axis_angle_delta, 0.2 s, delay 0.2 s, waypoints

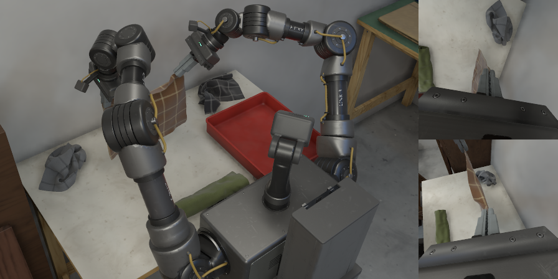R 546 -59 298, 27 68 -68, 96 -20 19, 2. L 551 185 295, 25 -1 -97, 97 -2 25, 2. Base. Camera -474 658 1212, 56 -46 -69, -61 -79 3

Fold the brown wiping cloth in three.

right position: 2.8 0.4 -1.0; rotation: 0.16 -0.08 -0.98 0.1; gripper: 0.1
left position: 3.4 1.1 -1.0; rotation: 0.00 -0.99 0.13 0.1; gripper: 0.1
base: 0.0 0.0 0.0
